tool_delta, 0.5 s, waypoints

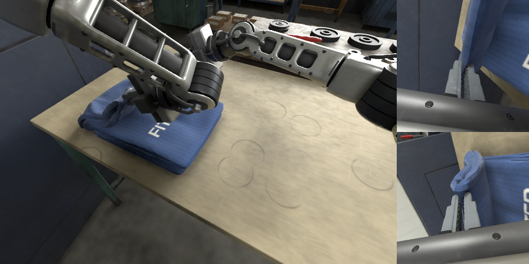R -57 272 523, -78 45 43, 39 89 -22, 6. L -156 273 344, -78 45 43, 40 89 -22, 7. Base. Head 0 49. Camera 1256, 0 75 66, 100 0 0

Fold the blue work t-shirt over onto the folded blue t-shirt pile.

R499537482498500500501 L499537482498500500499 B500500500
